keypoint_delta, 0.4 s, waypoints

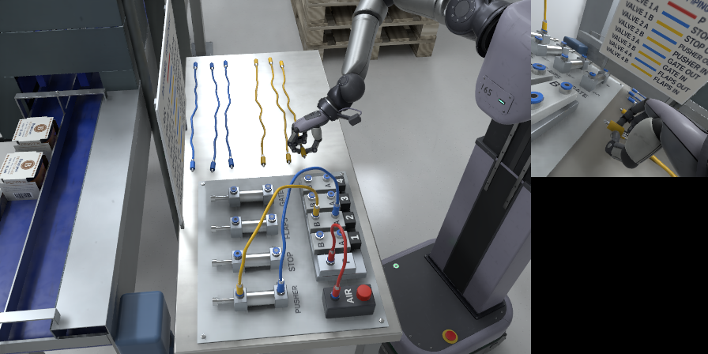R 85 858 888, -13 92 -37, -98 -16 -7, 2, tips 14 28 90, 15 48 91, 6 38 53, -8 36 47. Base. Camera 893, -1 73 69, 100 1 0

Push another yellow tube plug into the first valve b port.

R507472455435501551447494548t501507497i501494496m500500500r500499501 B500500500
